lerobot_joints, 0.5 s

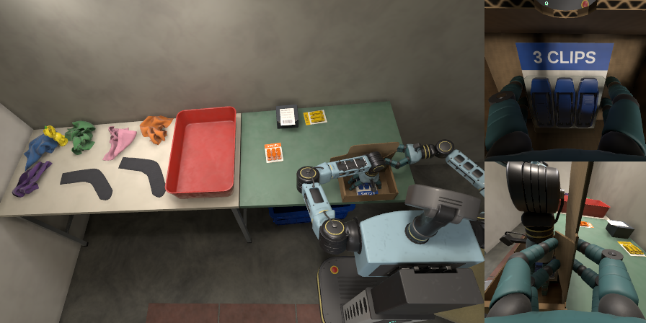R joints 37 50 -45 97 132 -57 4, 487 -71 167, 1 98 -22, 99 2 13, 17, tips 19 -18 130, 19 16 130, -19 13 129, -19 -15 129. L joints 72 18 -91 95 72 -85 -11, 431 4 14, 0 0 -100, -2 100 0, 112, tips 18 66 131, 19 -67 131, -19 -66 131, -19 66 131. Torso joints 665. Base. Camera -209 392 1390, 50 13 -85, 1 -99 -15
{"right_j1.pos": 37.5, "right_j2.pos": 50.0, "right_j3.pos": -45.3, "right_j4.pos": 97.3, "right_j5.pos": 132.2, "right_j6.pos": -57.5, "right_j7.pos": 3.8, "right_grip.pos": 15, "right_thumb_x.pos": 18.7, "right_thumb_y.pos": -17.5, "right_thumb_z.pos": 130.0, "right_index_x.pos": 18.6, "right_index_y.pos": 15.6, "right_index_z.pos": 129.7, "right_middle_x.pos": -18.6, "right_middle_y.pos": 13.5, "right_middle_z.pos": 129.3, "right_ring_x.pos": -18.6, "right_ring_y.pos": -15.0, "right_ring_z.pos": 129.4, "left_j1.pos": 72.4, "left_j2.pos": 18.1, "left_j3.pos": -91.2, "left_j4.pos": 95.1, "left_j5.pos": 71.8, "left_j6.pos": -84.8, "left_j7.pos": -11.1, "left_grip.pos": 100, "left_thumb_x.pos": 18.5, "left_thumb_y.pos": 66.3, "left_thumb_z.pos": 131.0, "left_index_x.pos": 18.6, "left_index_y.pos": -66.5, "left_index_z.pos": 130.6, "left_middle_x.pos": -18.6, "left_middle_y.pos": -66.5, "left_middle_z.pos": 130.8, "left_ring_x.pos": -18.6, "left_ring_y.pos": 66.3, "left_ring_z.pos": 130.6, "t1.pos": 664.6, "forward.pos": 0.0, "left.pos": 0.0, "turn_left.pos": 0.0}

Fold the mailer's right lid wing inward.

{"right_j1.pos": 37.1, "right_j2.pos": 49.5, "right_j3.pos": -45.0, "right_j4.pos": 97.0, "right_j5.pos": 132.6, "right_j6.pos": -57.5, "right_j7.pos": 3.1, "right_grip.pos": 0, "right_thumb_x.pos": 18.7, "right_thumb_y.pos": -5.5, "right_thumb_z.pos": 126.8, "right_index_x.pos": 18.6, "right_index_y.pos": -1.9, "right_index_z.pos": 123.4, "right_middle_x.pos": -18.6, "right_middle_y.pos": -2.7, "right_middle_z.pos": 123.3, "right_ring_x.pos": -18.6, "right_ring_y.pos": 3.2, "right_ring_z.pos": 123.3, "left_j1.pos": 71.7, "left_j2.pos": 17.9, "left_j3.pos": -91.6, "left_j4.pos": 94.4, "left_j5.pos": 71.5, "left_j6.pos": -83.9, "left_j7.pos": -11.5, "left_grip.pos": 91, "left_thumb_x.pos": 18.5, "left_thumb_y.pos": 62.2, "left_thumb_z.pos": 132.0, "left_index_x.pos": 18.6, "left_index_y.pos": -61.6, "left_index_z.pos": 132.6, "left_middle_x.pos": -18.6, "left_middle_y.pos": -62.6, "left_middle_z.pos": 131.8, "left_ring_x.pos": -18.6, "left_ring_y.pos": 58.2, "left_ring_z.pos": 133.7, "t1.pos": 664.0, "forward.pos": 0.0, "left.pos": -0.1, "turn_left.pos": 0.0}
